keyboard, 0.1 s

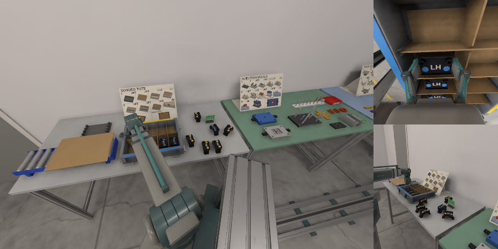R -301 742 553, 0 100 0, -19 0 98, 69. Base. Camera 799, 0 70 71, 100 0 0

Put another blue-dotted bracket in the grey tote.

> f1 x11
